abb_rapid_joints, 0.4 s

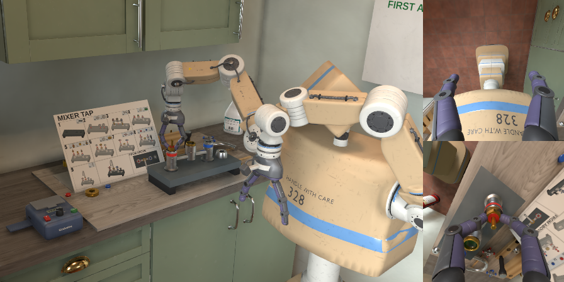R joints 27 134 -55 85 -73 40 120, 72 -696 176, 0 0 -100, 52 -86 0, 19, tips 0 -18 145, 0 18 146. L joints 155 -15 -112 83 -49 65 -70, 283 -31 273, 0 0 -100, 0 -100 0, 126, tips 0 75 146, 0 -74 147. Torso joints 518. Base. Camera 1129 688 864, -63 -69 -35, -75 66 6
T_ROB_R: MoveAbsJ [27.2,133.6,-55.5,84.7,-72.6,39.6,119.6], vmax, fine, tool0;
T_ROB_R: g_MoveTo 18.8;
T_ROB_R: Set_thumb [0.0,-17.9,144.6];
T_ROB_R: Set_index [0.0,17.5,145.5];
T_ROB_L: MoveAbsJ [155.2,-14.6,-112.3,83.2,-49.4,65.5,-69.5], vmax, fine, tool0;
T_ROB_L: g_MoveTo 126.1;
T_ROB_L: Set_thumb [0.0,74.6,146.0];
T_ROB_L: Set_index [0.0,-74.1,146.5];
Set_torso [517.6];
Set_base [0.0,0.0,0.0];

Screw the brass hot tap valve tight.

T_ROB_R: MoveAbsJ [26.4,134.2,-55.9,84.9,-71.4,40.4,130.3], vmax, fine, tool0;
T_ROB_R: g_MoveTo 26.2;
T_ROB_R: Set_thumb [0.0,-22.4,145.0];
T_ROB_R: Set_index [0.0,21.9,146.0];
Set_base [0.2,0.1,0.0];
